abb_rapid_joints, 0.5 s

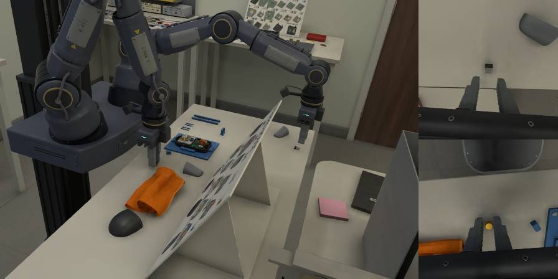R joints -36 37 -15 135 -29 19 51, 289 -104 816, 0 0 -100, -1 100 0, 15. L joints -7 70 -19 38 -3 73 -2, 677 197 847, 0 0 -100, 6 100 0, 26. Torso joints 489. Base. Camera 725 -910 1413, -28 83 -49, 93 36 7
T_ROB_R: MoveAbsJ [-35.6,36.6,-15.4,135.5,-29.2,19.1,50.6], vmax, fine, tool0;
T_ROB_R: g_MoveTo 15.1;
T_ROB_L: MoveAbsJ [-7.1,70.2,-18.8,37.6,-2.6,73.3,-2.0], vmax, fine, tool0;
T_ROB_L: g_MoveTo 26.0;
Set_torso [488.7];
Set_base [0.0,0.0,0.0];

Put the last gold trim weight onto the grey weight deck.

T_ROB_R: MoveAbsJ [-36.2,32.2,-13.9,135.1,-27.4,24.4,50.0], vmax, fine, tool0;
T_ROB_R: g_MoveTo 0.0;
T_ROB_L: MoveAbsJ [-7.2,70.1,-18.8,37.7,-2.6,73.3,-2.0], vmax, fine, tool0;
